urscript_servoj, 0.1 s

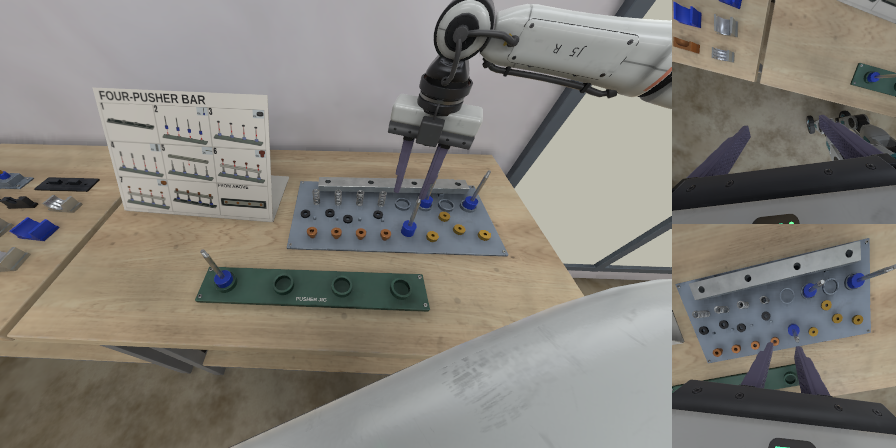R joints 107 60 -99 106 -80 93 -92, 438 -297 154, 0 1 -100, -67 -74 -1, 40. L joints -12 118 22 97 118 -94 17, 391 442 257, 0 0 -100, 0 -100 0, 128. Torso joints 384. Base. Head -20 50. Camera 142 -27 480, 61 -22 -77, -34 -94 0
servoj([1.8747, 1.0492, -1.7213, 1.8537, -1.3886, 1.6297, -1.6028]) # right
rq_move(175) # right
servoj([-0.2163, 2.0569, 0.3910, 1.6952, 2.0618, -1.6433, 0.2912]) # left
rq_move(0) # left
set_torso([0.384])
set_base([0.000, 0.000, 0.0000])
set_head([-0.3494, 0.8713])

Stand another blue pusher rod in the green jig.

servoj([1.8698, 1.1033, -1.7204, 1.8473, -1.4079, 1.6458, -1.6616]) # right
set_base([0.000, 0.000, 0.0002])
set_head([-0.3474, 0.8711])
